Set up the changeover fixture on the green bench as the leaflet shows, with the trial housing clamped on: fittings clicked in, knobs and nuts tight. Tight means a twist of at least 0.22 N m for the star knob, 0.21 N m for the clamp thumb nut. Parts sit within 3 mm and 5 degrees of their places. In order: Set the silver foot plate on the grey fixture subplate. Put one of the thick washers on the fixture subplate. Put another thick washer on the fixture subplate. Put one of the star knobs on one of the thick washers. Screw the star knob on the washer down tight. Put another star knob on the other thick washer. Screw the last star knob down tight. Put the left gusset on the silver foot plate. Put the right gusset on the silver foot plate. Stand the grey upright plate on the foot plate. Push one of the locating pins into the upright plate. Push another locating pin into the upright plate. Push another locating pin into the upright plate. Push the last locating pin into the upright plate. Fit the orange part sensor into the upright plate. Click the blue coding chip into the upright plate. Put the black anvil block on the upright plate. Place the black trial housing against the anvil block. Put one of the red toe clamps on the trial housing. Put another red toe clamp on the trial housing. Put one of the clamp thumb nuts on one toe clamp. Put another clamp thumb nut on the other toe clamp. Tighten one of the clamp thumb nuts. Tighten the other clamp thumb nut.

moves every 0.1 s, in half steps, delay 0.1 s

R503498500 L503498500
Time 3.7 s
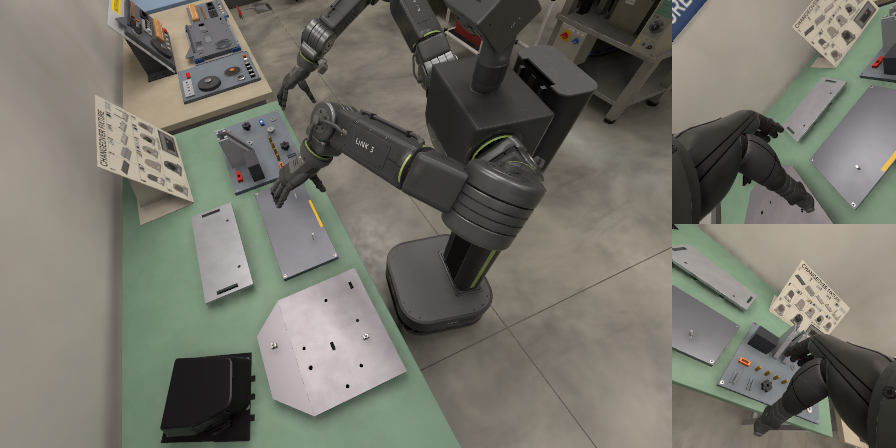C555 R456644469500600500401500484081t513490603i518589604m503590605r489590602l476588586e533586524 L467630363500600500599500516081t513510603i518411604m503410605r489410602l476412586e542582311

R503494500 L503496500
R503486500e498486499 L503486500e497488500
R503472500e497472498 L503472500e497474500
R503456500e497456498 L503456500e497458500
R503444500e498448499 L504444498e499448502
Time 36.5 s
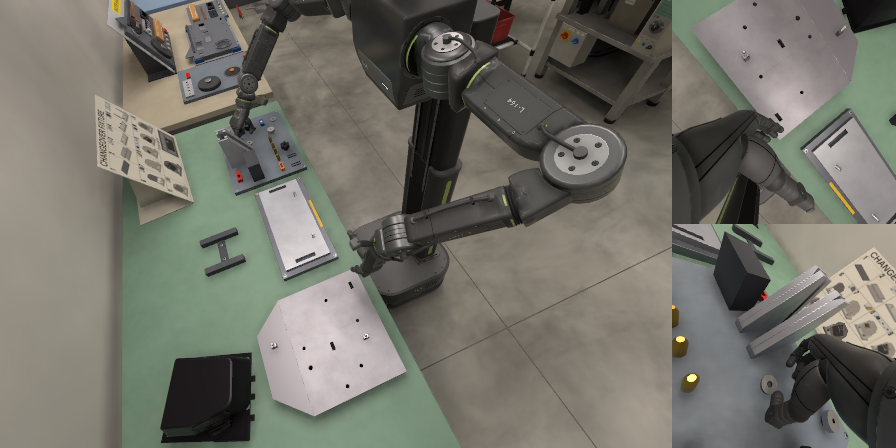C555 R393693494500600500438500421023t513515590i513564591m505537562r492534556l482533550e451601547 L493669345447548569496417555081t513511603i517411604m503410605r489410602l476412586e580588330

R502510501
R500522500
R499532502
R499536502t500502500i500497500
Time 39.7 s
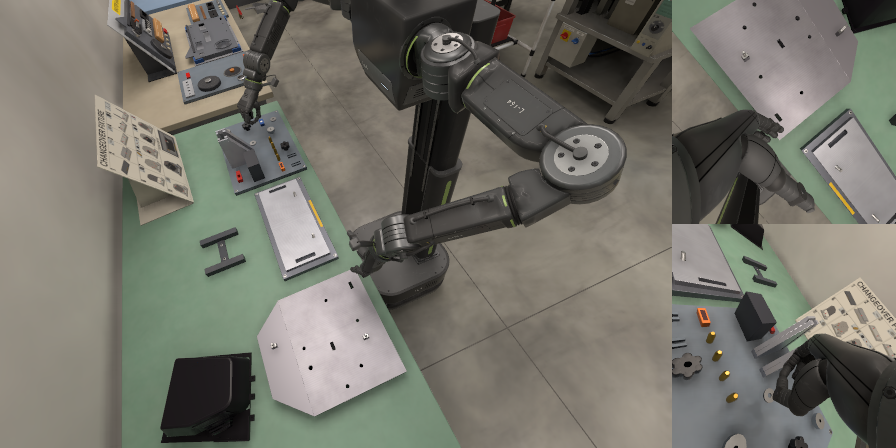C555 R407675492500600500439500421000t514534591i516544592m505537562r492534555l482533550e461591558 L493669345447548569496417555081t513511603i517411604m503410605r489410602l476412586e580588330

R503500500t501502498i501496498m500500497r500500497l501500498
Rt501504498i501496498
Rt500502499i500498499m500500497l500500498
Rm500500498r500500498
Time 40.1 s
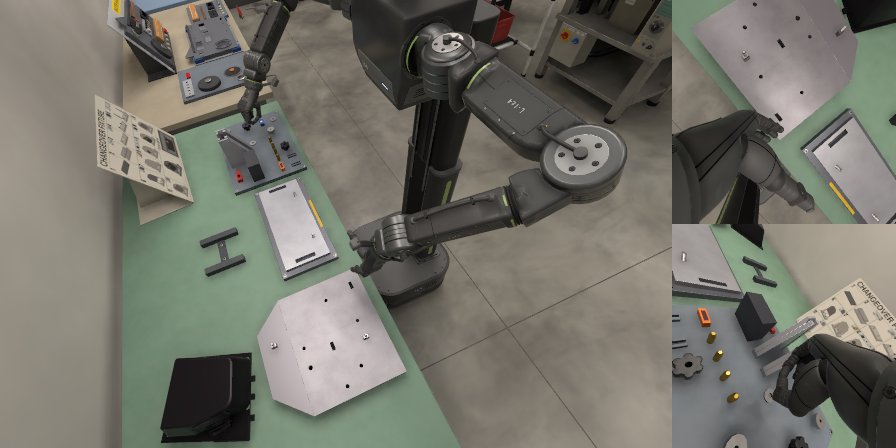C555 R408675492500600500439500421000t515534590i517542591m505537560r492534553l483533548e461591558 L493669345447548569496417555081t513511603i517411604m503410605r489410602l476412586e580588330

R500502510500506500500t500499500i500501500m500500499r500500499
R498506523500512500500t499491502i498511501m500500502r500500501l500500501
R495512545500524500500t499485501i497519500m500500502
R490518562500534500500t499484501i497519500m500500502r500500502
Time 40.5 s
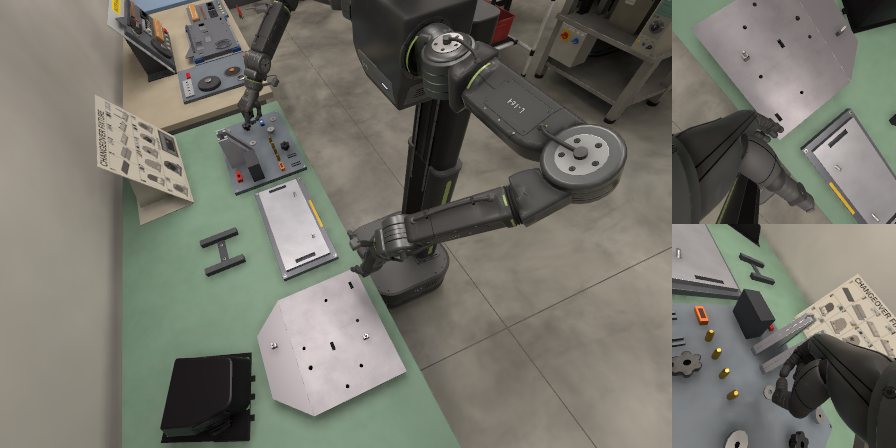C555 R407676494500600500436500423001t514529591i515548592m505537559r492534553l482533548e462591559 L493669345447548569496417555081t513511603i517411604m503410605r489410602l476412586e580588330

R475524546500536500500t500488500m500500502r500500502l500500502
R453530508500532500500t500494499m500500502
R444544475500522500500r500500502
R449560459m500500501
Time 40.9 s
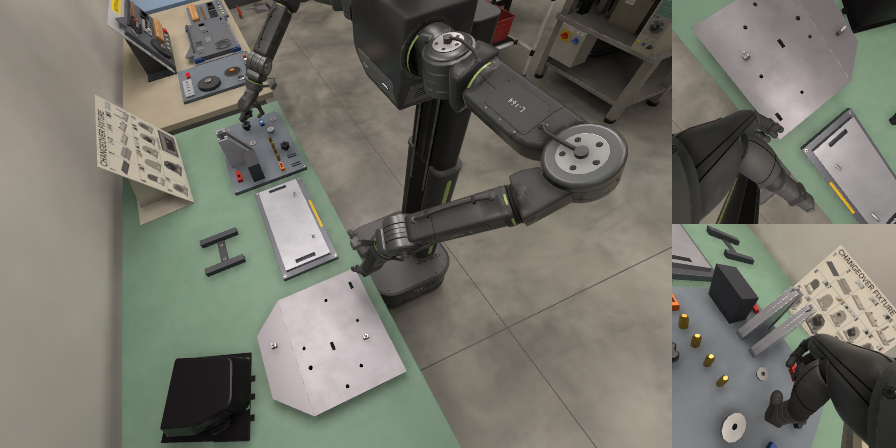C555 R402680499501600500423500437023t514515591i513564592m505537562r492534555l482533550e463592559 L494668346447549569496417555081t513511603i517411604m503410605r489410602l476412586e580588330

R467566464
R486564478
R499546492500500503500
hold
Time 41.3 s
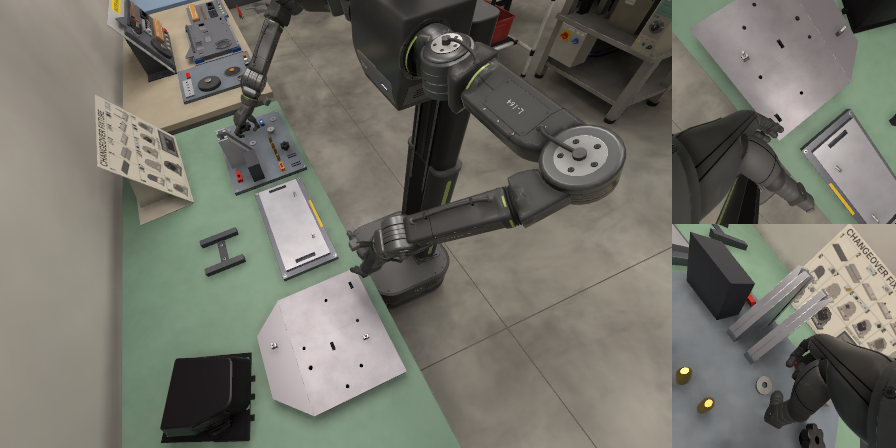C555 R397691494501600500420501439023t514515591i513564592m505537562r492534556l482533550e454598551 L493669345447549569496417555081t513511603i517411604m503410605r489410602l476412586e580588330

hold
hold
R500500500
hold
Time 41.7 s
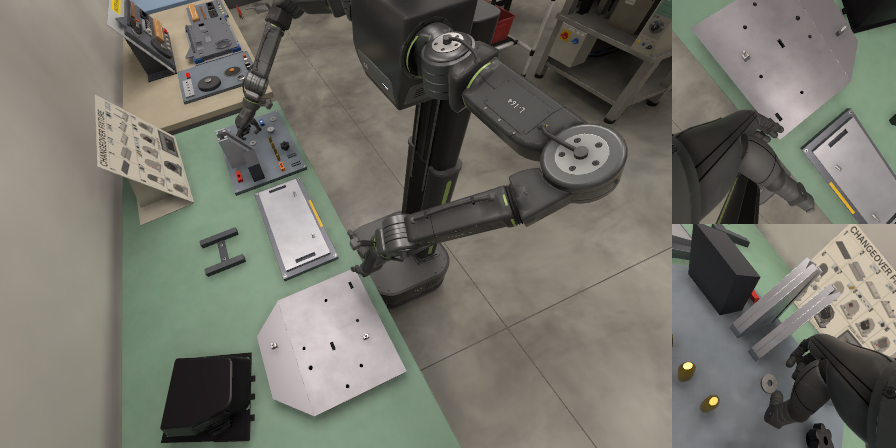C555 R397693494500600500420500439023t514515591i513564592m505537562r492534556l482533550e453600550 L494669345447548569496417555081t513511603i517411604m503410605r489410602l476412586e580588330

hold
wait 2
R502512501
R499524502
R499534502
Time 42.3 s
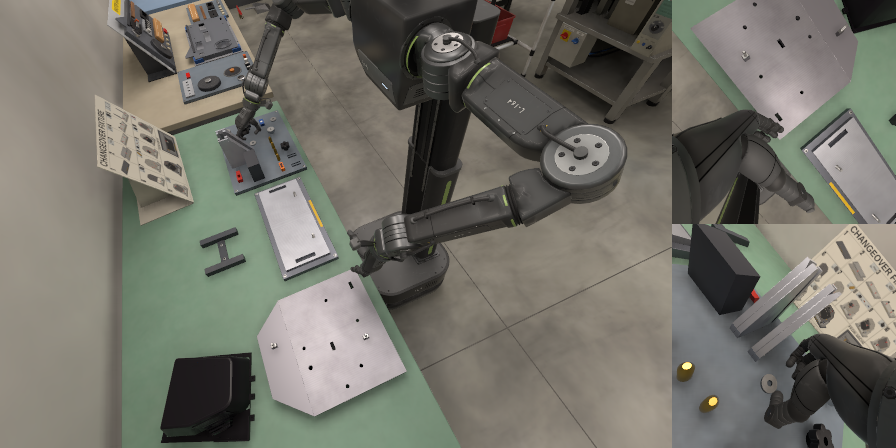C555 R397693494500600500420500439023t514515591i513564592m505537562r492534556l482533550e453600549 L494669345447548569496417555081t513511603i517411604m503410605r489410602l476412586e580588330

R500536500t500502500i500497500
R500534500t500505500i501495500
R502528501i501495500
R502518501i500495500
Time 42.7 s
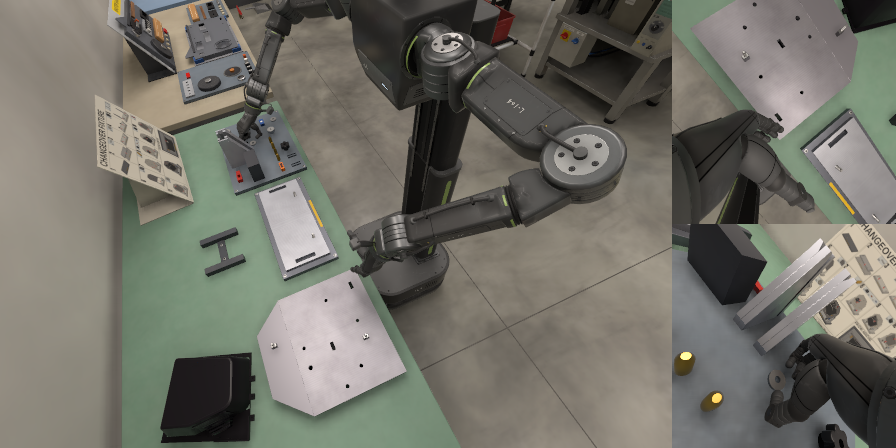C555 R396699494500600500420500439020t514516591i514562592m505537562r492534556l482533550e452604547 L493669345447548569496417555081t513511603i517411604m503410605r489410602l476412586e580588330

Rt500502500i500495500
Rt500502500i500495500
R503504502t501502500i501495501
Ri500501500
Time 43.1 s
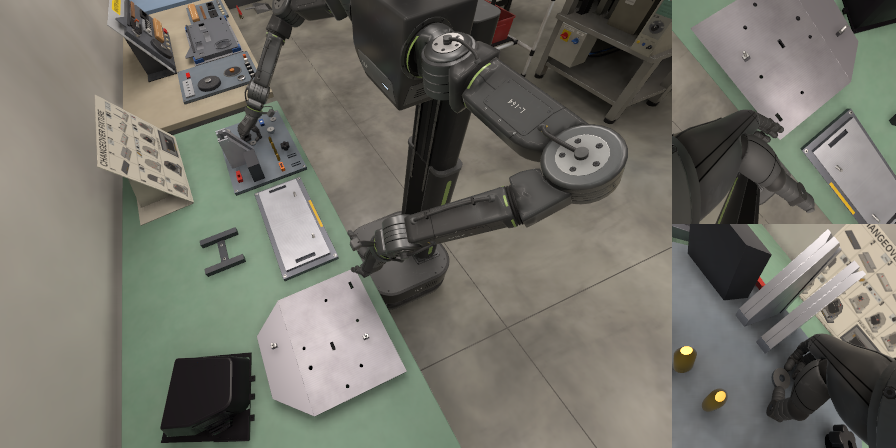C555 R396701494500600500420500439014t514520590i514556591m505537562r492534556l482533550e452606547 L494669345447548569496417555081t513511603i517411604m503410605r489410602l476412586e580588330

Rt500502499i500498499m500500499r500500499l500500499
Rt500503499i500497499m500500498r500500498l500500498
Rt500503499i500495499m500500497r500500497
R502498501l501500498
R502492501m500500498r500500498l500501498
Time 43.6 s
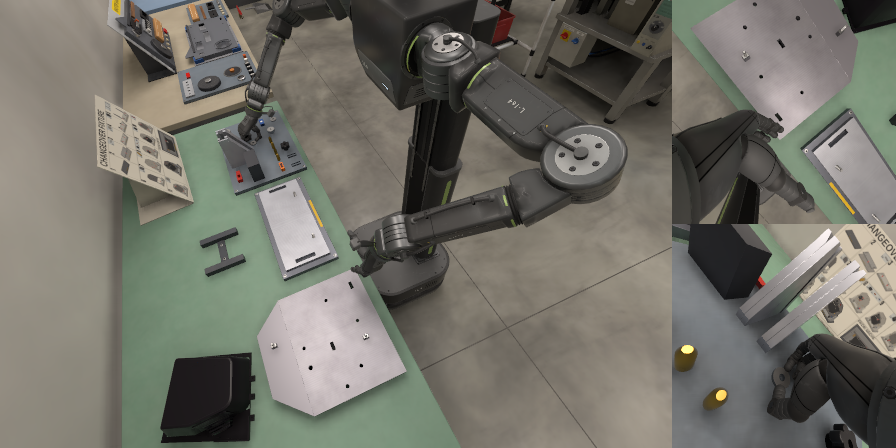C555 R396701494500600500420500439012t514522590i515555591m505537560r492534554l482533549e452606547 L494669345447548569496417555081t513511603i517411604m503410605r489410602l476412586e580588330

R502480501
R502470501i501495499m500500499r500501499
R503450502t500504499i501493498m500500498r500501498l500500499e502462514
R508426503i501494498m500500497l500501498
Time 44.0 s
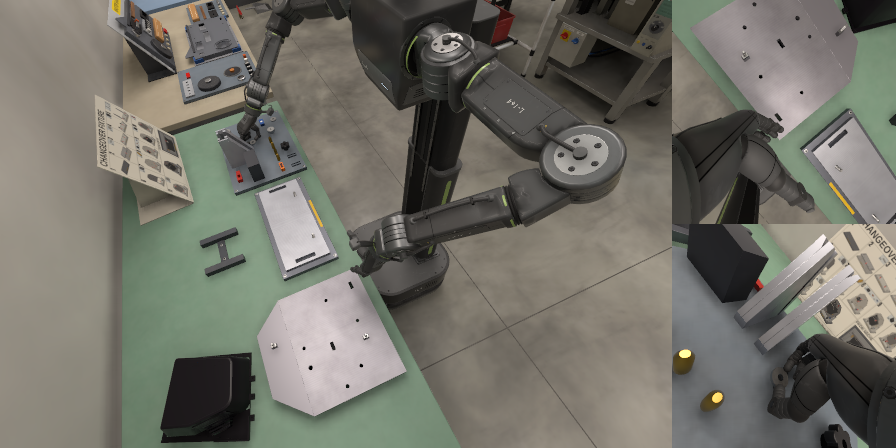C555 R396699494500600500420500439011t514522590i514555591m505537559r492534552l482534547e452604547 L493669345447548569496417555081t513511603i517411604m503410605r489410602l476412586e580588330

R525406510r500500498
R549396518t500505498i501493497m500500498r499500498l500501498
R573406505t501506497m500500498r499500498
R587426474498498499500t501507497i502492496r500501498l500500498
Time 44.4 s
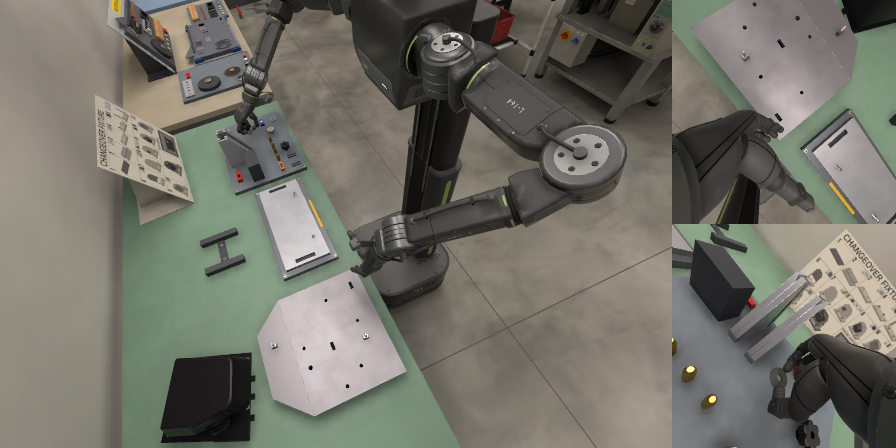C555 R399685495499600500420500440011t514522591i515554592m505537556r492535550l482535545e457595554 L493669345447548569496417555081t513511603i517411604m503410605r489410602l476412586e580588330

R586452434498494499500t501508496i502491495m500501498
R575476401498492499500t501509496i502490495r500501499
R566496380501492498500t501510496i502489495e448516456
R560504371501492498500
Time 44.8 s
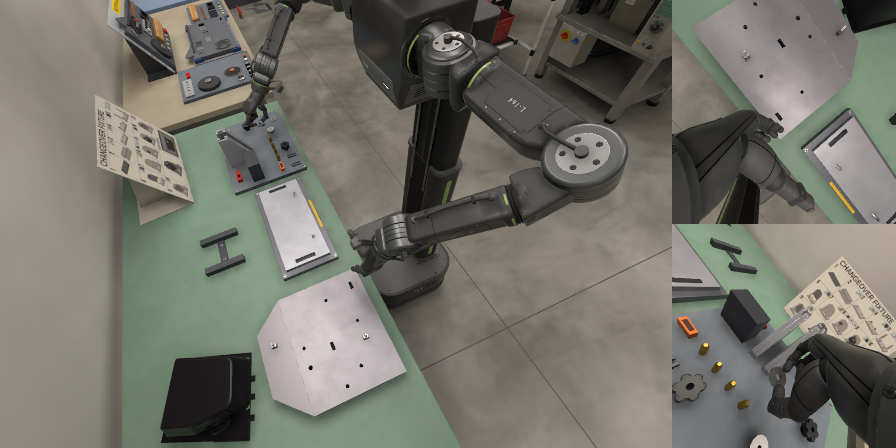C555 R412675487499600500422499438011t514522591i515554592m505538553r492535548l481535543e462593558 L494668345447548569496417555081t513511603i517411604m503410605r489410602l476412586e580588330

R560506371498492499500r500501499
R562506372498492499500
R562506372497492500500e433536411
R560506371499492502500
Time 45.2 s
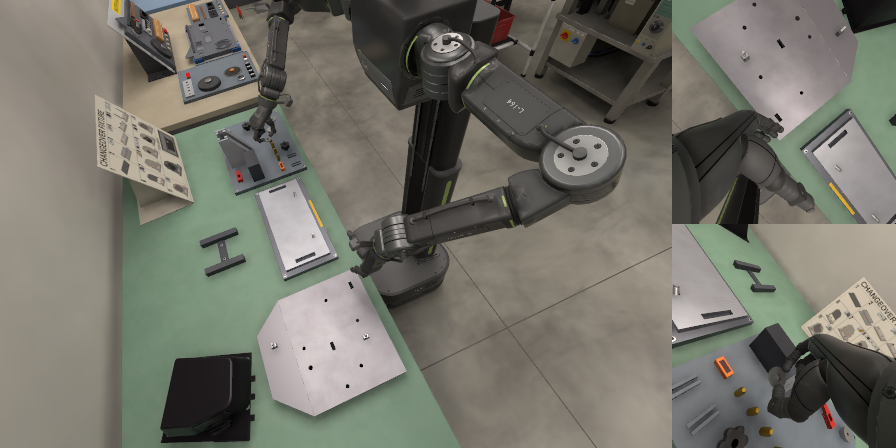C555 R422676466500600500424500434011t514522591i516554592m505538553r492536547l481535543e451598548 L493669345447548569496417555081t513511603i517411604m503410605r489410602l476412586e580588330

R560506371499492502500
R560506371500492500500
R560506371498492499500e455538377
R559506372498492499500
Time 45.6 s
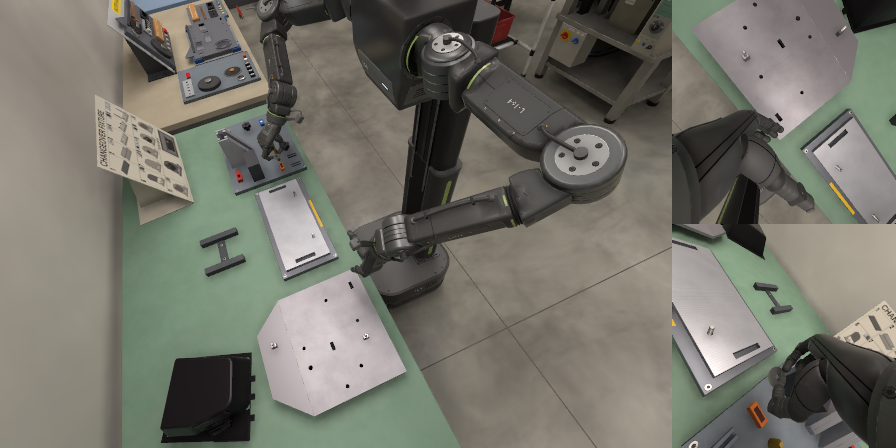C555 R432678444500600500428500431011t514522591i516554592m505538553r492536547l481535543e441605530 L493669345447549569496417555081t513511603i517411604m503410605r489410602l476412586e580588330

R560506374498490499500t501509496i501491495
R560506374499492502500t501510495i501490494
R560506374499492502500e495532366
R560506374499492502500e503528365
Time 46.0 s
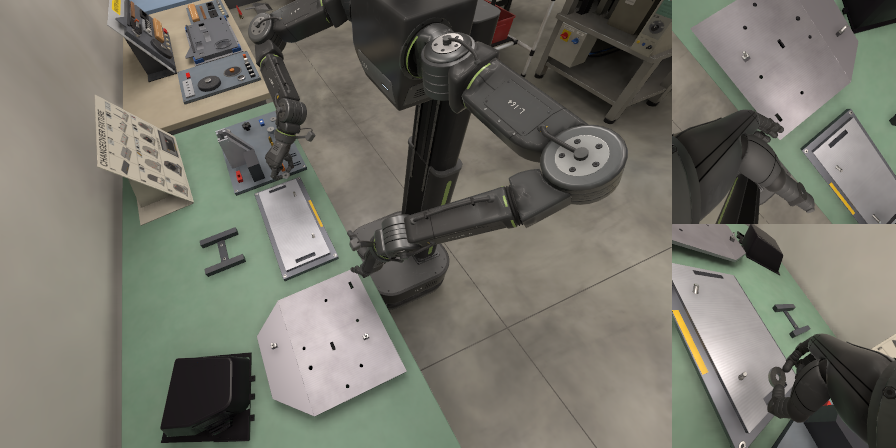C555 R441679423501600500431501428011t514522591i515554592m505538553r492536547l481535543e436611509 L494669345447548569496417555081t513511603i517411604m503410605r489410602l476412586e581588330

R559504372500492500500i502490495e512524369
R559504372498492499500e524524370
R558504374497492500500e533522374
R559506375497492500500e542518375
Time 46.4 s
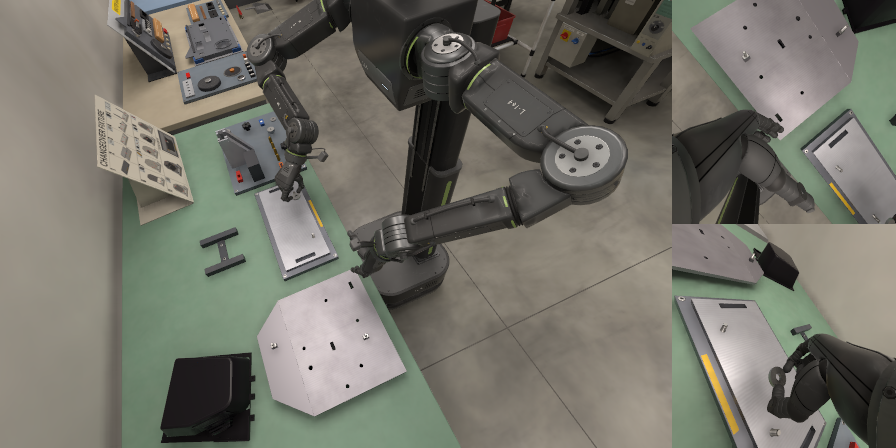C555 R451680401501600501434501425011t515522591i515554592m505538553r492536547l481535543e437616486 L494669345447548569496417555081t513511603i517411604m503410605r489410602l476412586e581588330

R555514385499492502500e549520385
R547528403499492502500e554528406
R534542431e553544439
R518550461e547554472
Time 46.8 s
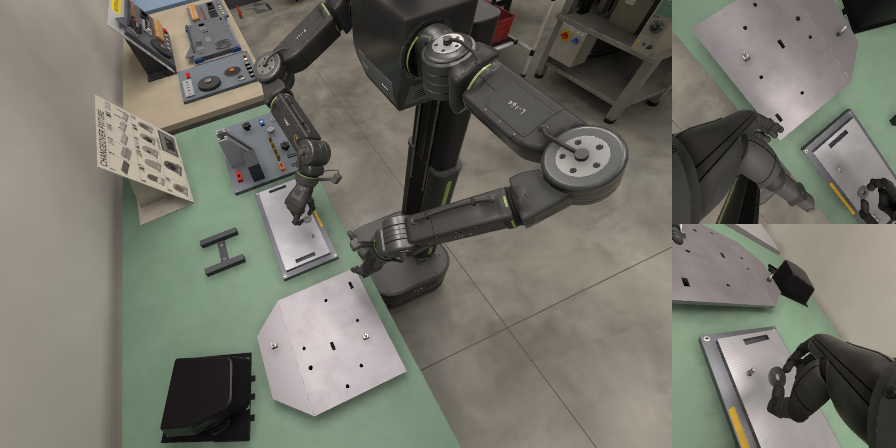C555 R460683381500600501438501422011t515522591i515554592m505538553r492536547l481535543e445619467 L494669345447548569496417555081t513511603i517411604m503410605r489410602l476412586e580588330

R508544486e535550493
R501528498e520532502
hold
Rt499506497i501493497
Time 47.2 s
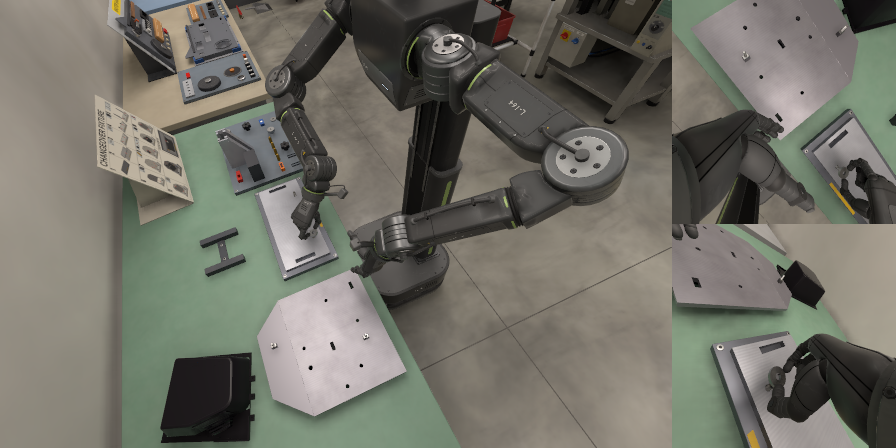C555 R462690375500600500439500421011t515522591i515554592m505538553r492536547l481535543e451627464 L494669345447548569496417555081t513511603i517411604m503410605r489410602l476412586e581588330

Rt499504498i501495498
hold
hold
Rr500500501
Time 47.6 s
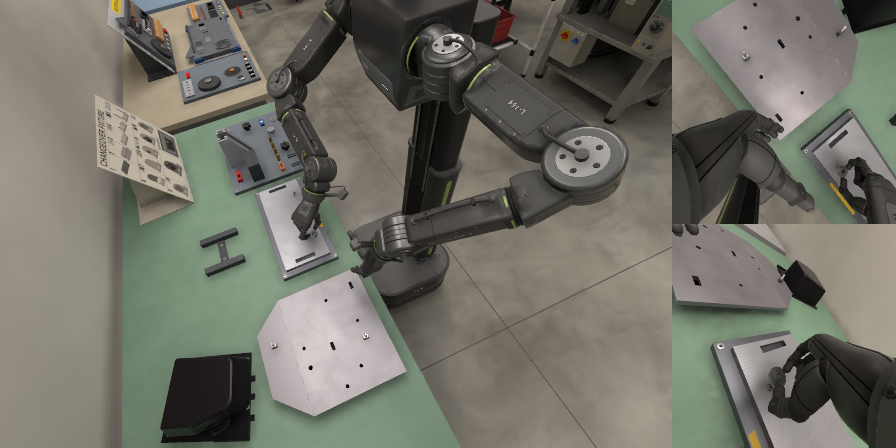C555 R462690375500600500439500421011t514522591i515554592m505538553r492536547l481535543e452627464 L494669345447548569496417555081t513511603i517411604m503410605r489410602l476412586e581588330

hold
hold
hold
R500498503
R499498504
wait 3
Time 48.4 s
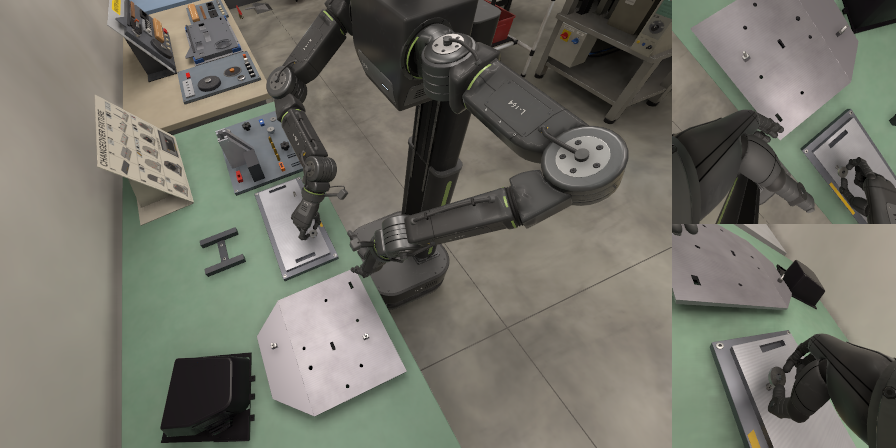C555 R462690376500600500439500421011t514522591i515554592m505538553r492536548l481535543e451627464 L494669345447548569496417555081t513511603i517411604m503410605r489410602l476412586e581588330

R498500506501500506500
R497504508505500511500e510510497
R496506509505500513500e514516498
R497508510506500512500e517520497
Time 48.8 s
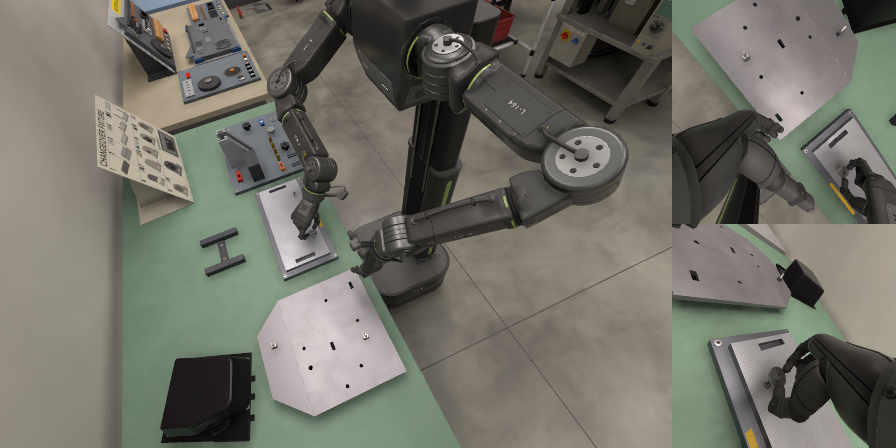C555 R462691376496600501439499421009t514523591i515553591m505538553r492536548l481535543e452628464 L494669345447548569496417555081t513511603i517411604m503410605r489410602l476412586e581588330

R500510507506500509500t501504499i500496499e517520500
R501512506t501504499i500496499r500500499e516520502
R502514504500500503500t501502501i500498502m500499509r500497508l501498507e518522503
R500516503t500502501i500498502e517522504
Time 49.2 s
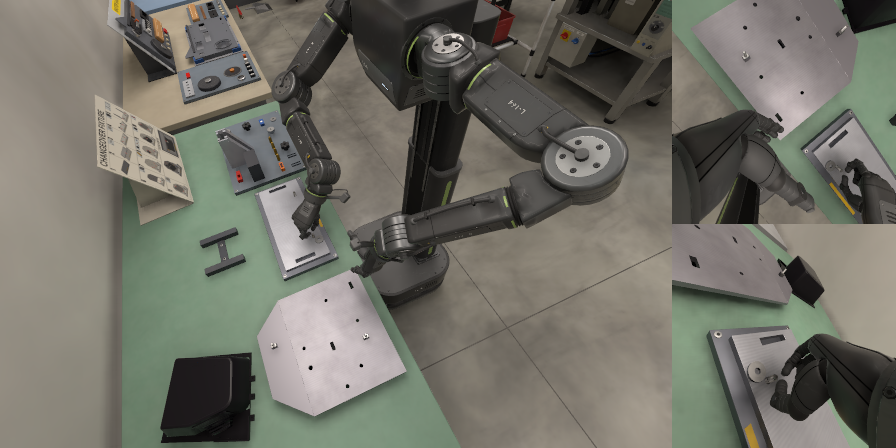C555 R461693377492600504439498421001t514529589i516547589m505538553r492536548l481535543e454631464 L494669345447548569496417555081t513511603i517411604m503410605r489410602l476412586e580588330

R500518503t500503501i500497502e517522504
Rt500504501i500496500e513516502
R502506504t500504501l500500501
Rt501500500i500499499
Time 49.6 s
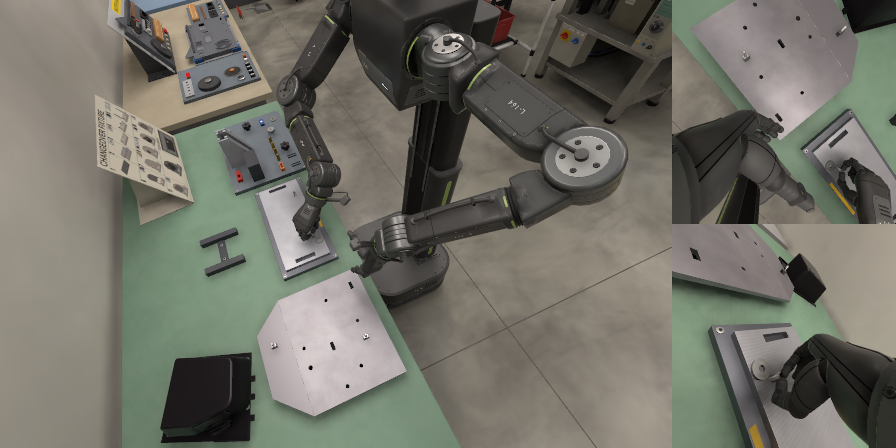C555 R461695377492600504439498421000t514531591i516545592m505537562r492533556l482533550e457634465 L494669345447548569496417555081t513511603i517411604m503410605r489410602l476412586e580588330

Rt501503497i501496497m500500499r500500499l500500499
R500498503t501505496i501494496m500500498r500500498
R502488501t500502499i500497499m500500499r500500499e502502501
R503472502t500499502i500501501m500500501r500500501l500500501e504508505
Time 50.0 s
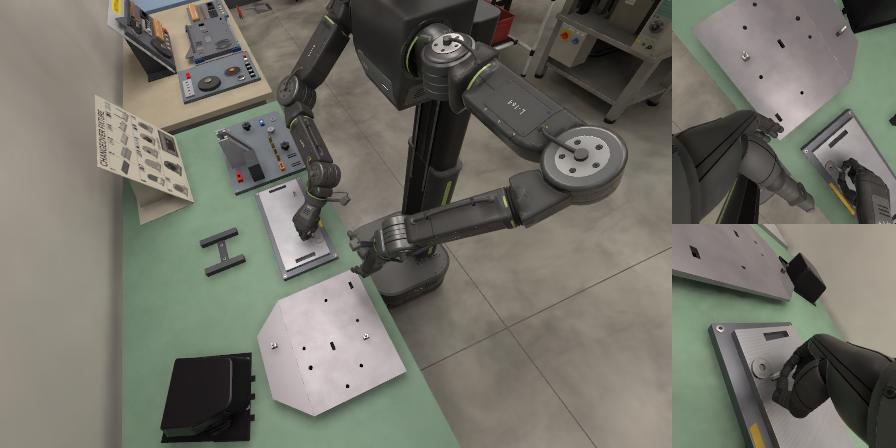C555 R461696377491600504439498421000t514533589i516543591m505537560r492533554l482533549e457635466 L493669345447548569496417555081t513511603i517411604m503410605r489410602l476412586e580588330

R506464502500494500500t500497502i500503501e500506507
R507466500500486500500t500497501i499503500
R508476499500476500500t500496500i499506500
R507490497500466500500t500491500i499510500
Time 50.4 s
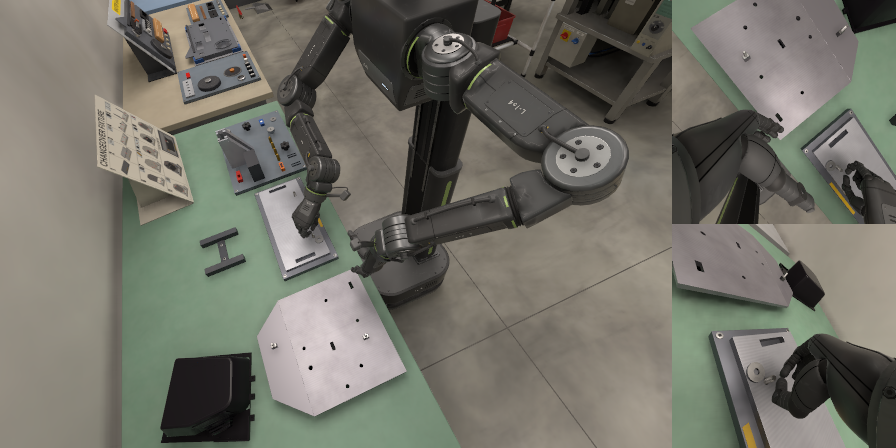C555 R462691377491600504442498418000t514531591i516546592m506537562r492533556l482533550e457636467 L494669345447548569496417555081t513511603i517411604m503410605r489410602l476412586e581588330

R510498497500458500500t499487500i498514500
R512502496500454500500t499487500i498514500m500500501
R512502496501454498500
R512502496501454498500
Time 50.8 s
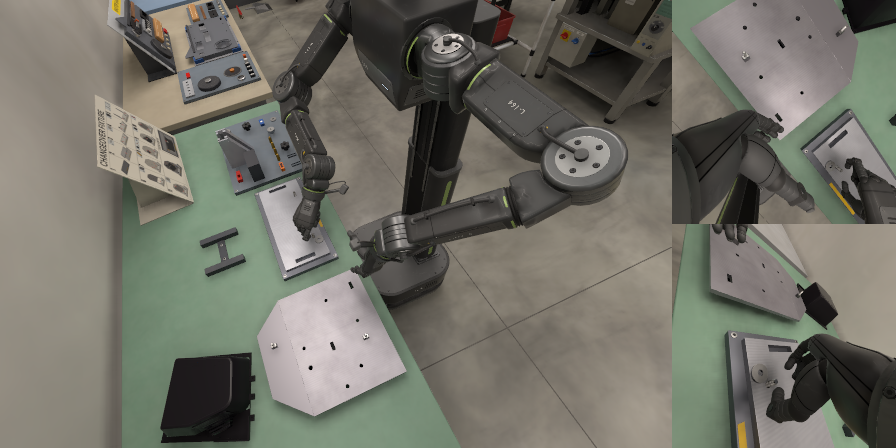C555 R463690376490600502463498407019t513517591i514562592m505537562r492533556l482533550e454633468 L493669345447548569496417555081t513511603i517411604m503410605r489410602l476412586e580588330

R512502496501454498500
R512502496501452498500e480468493
R512502496500454500500e481466489
R512502496501454498500
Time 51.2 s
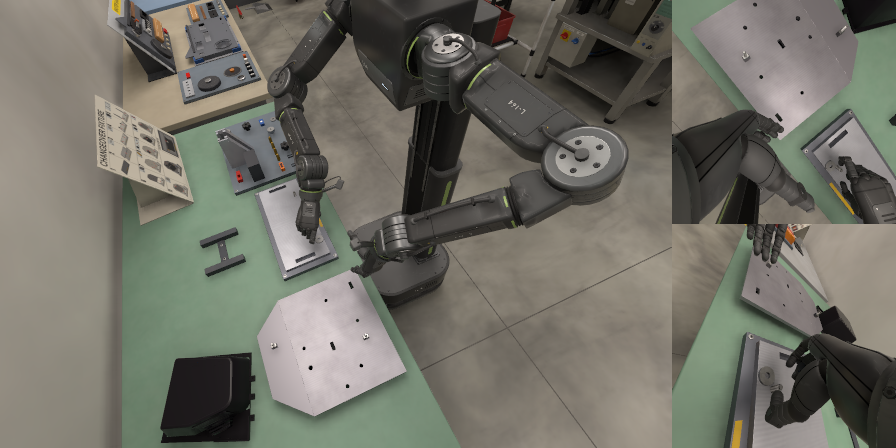C555 R465691375491600501489500401023t513515591i513564592m506537563r492533556l482533550e451630468 L494669345447548569496417555081t513511603i517411604m503410605r489410602l476412586e581588330

R512502496501460498500
R510500497501468498500
R504500501500480500500
R503498502
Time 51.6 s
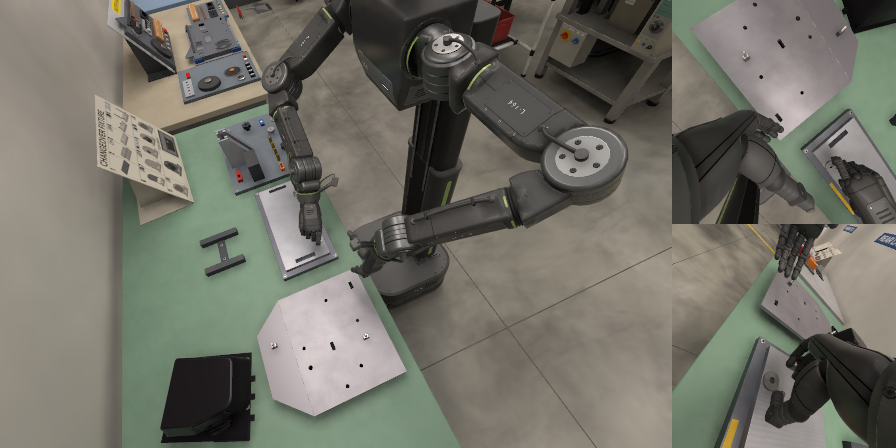C555 R467692374491600499512500401023t513515591i513564592m506537563r492533556l482533550e448624466 L494669345447548569496417555081t513511603i517411604m503410605r489410602l476412586e580588330

hold
hold
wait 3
R499508502
R499518502
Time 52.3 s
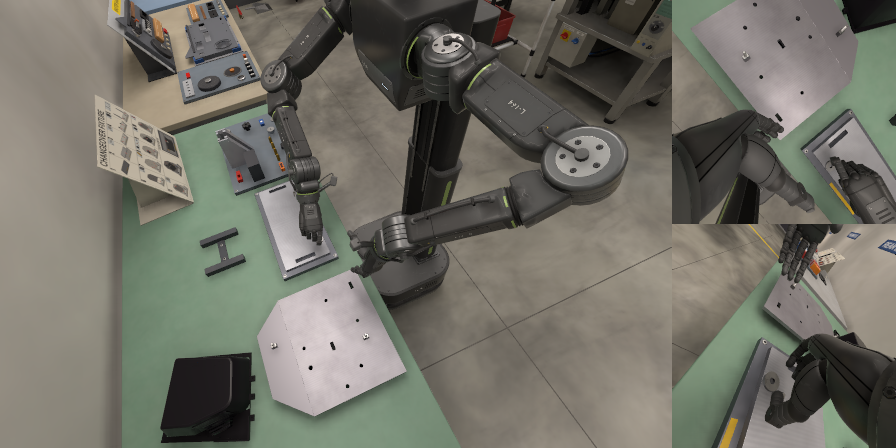C555 R467692374491600499514500401023t513515591i513564592m506537563r492533556l482533550e448624466 L494669345447548569496417555081t513511603i517411604m503410605r489410602l476412586e580588330

R499526502
R502526501t501503500i501497500
R502524501t501505500i501495500
R502520501i501495500
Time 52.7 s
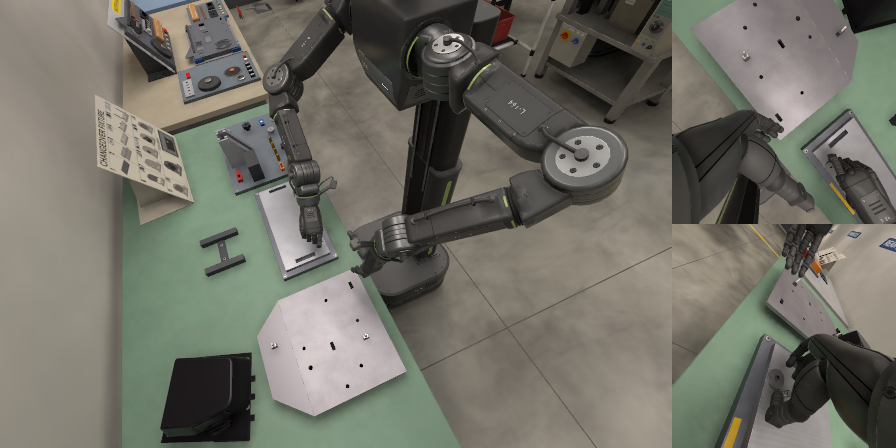C555 R466695374491600499514500401022t513515591i513564592m506537563r492533556l482533550e449625465 L494669345447548569496417555081t513511603i517411604m503410605r489410602l476412586e580588330

Ri500495500
R500506503t500502500i500495500
R501504506500502500500i500495500
Rt500502500i500495501
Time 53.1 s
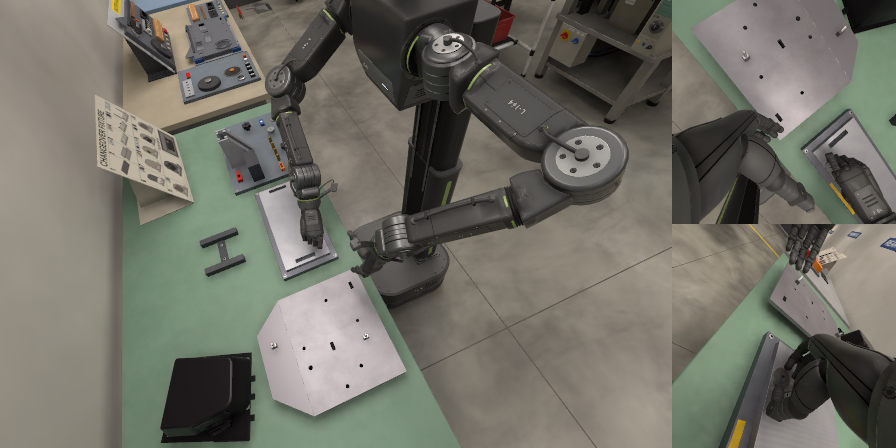C555 R467697373491600498514500401014t514520591i514557591m506537563r492533556l482533550e450626465 L494669345447548569496417555081t513511603i517411604m503410605r489410602l476412586e580588330

Rt500499499i500500501
Rt500501499i500498499m500500499r500500499l500500499
Rt500503499i500497499m500500497r500500497l501500498
Rt501504499
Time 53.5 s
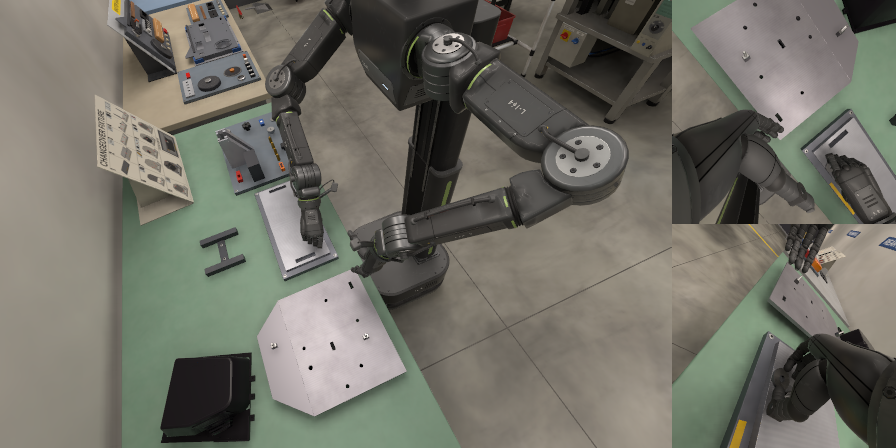C555 R467698373491600498513500401013t514520590i515555591m506537562r492533556l482533550e451627465 L494669345447548569496417555081t513511603i517411604m503410605r489410602l476412586e580588330

R500498503i501496499m500500497l501500498
R500494503m500500497r500500498l500500498
R500486503t500503499r500500498l500500498
R500480503m500500497r500500498
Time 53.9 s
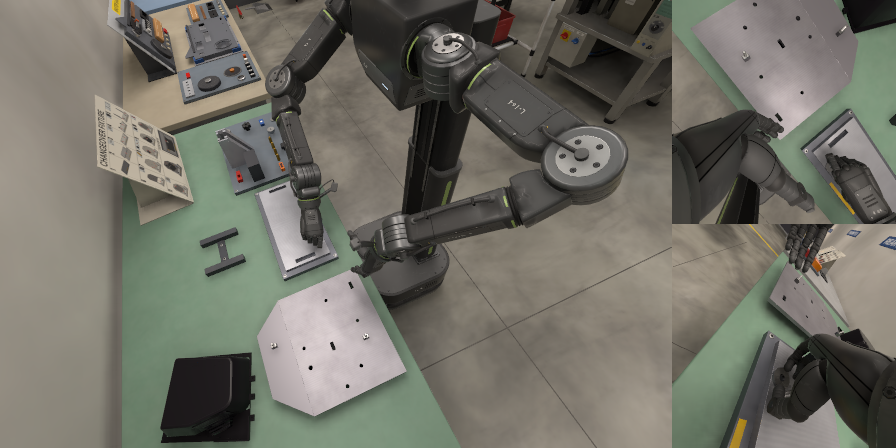C555 R466697374491600499513500401012t515522590i515555591m506537559r492533553l483533547e450627465 L494669345447548569496417555081t513511603i517411604m503410605r489410602l476412586e580588330

R500474503
R502472504t500504498i500494498m500500497r500501498l500501498
R498470506
R491474509
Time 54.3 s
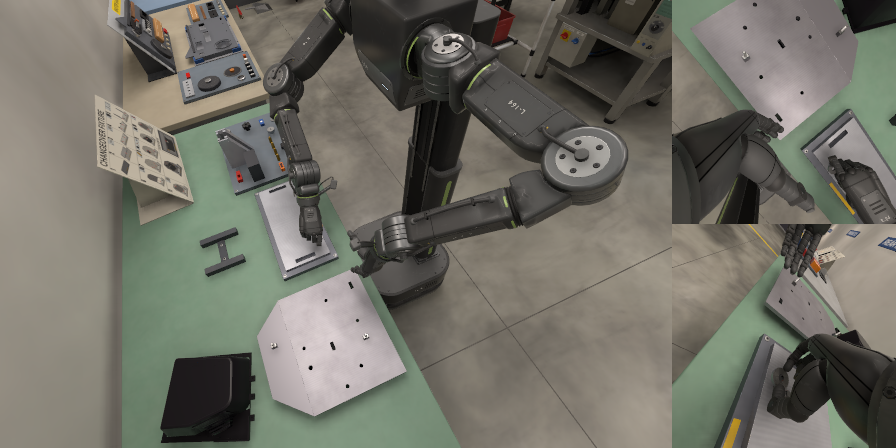C555 R466694374491600499513500401011t514522590i515555591m506537555r492533550l482533546e449625466 L494669345447548569496417555081t513511603i517411604m503410605r489410602l476412586e581588330

R484480513i501494498m500501498r500501498l500501499
R478488517
R480494515
hold
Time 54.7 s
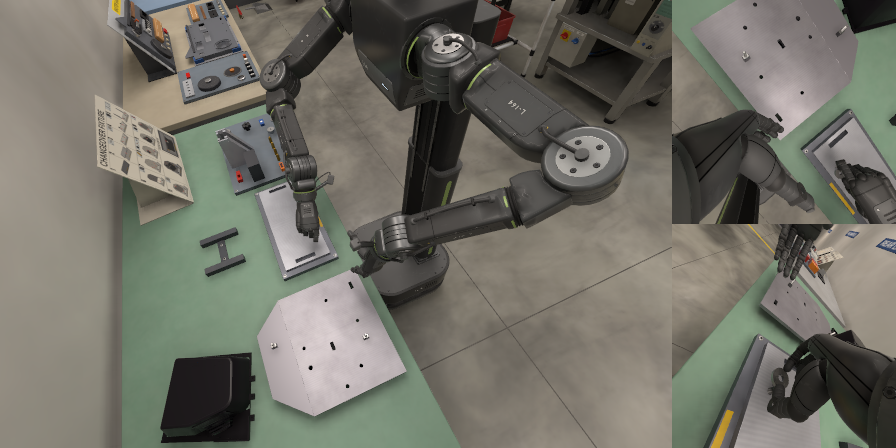C555 R464691375491600499513500401012t514522590i514555592m506538553r492535548l482534544e447623468 L494669345447548569496417555081t513511603i517411604m503410605r489410602l476412586e580588330

R495498507r499501499l500501499
hold
hold
hold
hold
